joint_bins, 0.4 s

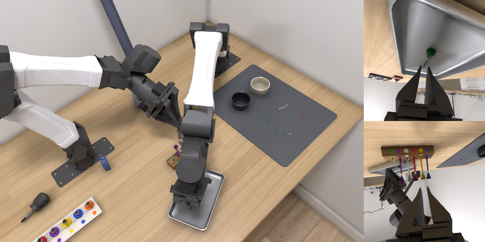R joints 78 -19 138 18 139 38, 231 -36 115, 83 28 -48, -32 95 -1, 14. L joints 52 45 71 30 87 -4, 400 -141 18, 32 -48 -82, 84 54 0, 15. Camera 630 -301 761, -49 35 -80, 65 75 -8

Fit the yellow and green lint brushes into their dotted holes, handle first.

128 128 128 128 128 128 46 128 128 128 129 128 128 0
